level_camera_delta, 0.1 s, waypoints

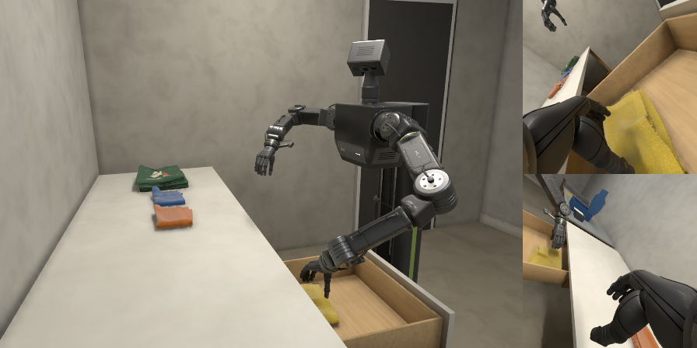R 18 364 1487, -9 98 -19, -42 -21 -88, 53, tips 13 7 105, 18 72 105, 3 73 105, -10 73 102, -24 75 92. L 167 612 1010, -10 99 5, 41 9 -91, 78, tips 13 6 104, 17 -85 105, 3 -85 105, -11 -85 102, -23 -84 88. Base. Camera 1372, 0 24 97, 100 2 0

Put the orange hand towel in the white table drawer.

R500500501500500500501t500500500i500501500m500499500r500500500l500500500 L500401532504506495492t500494501i500504501m500504500r500503500l499501500 B499500500
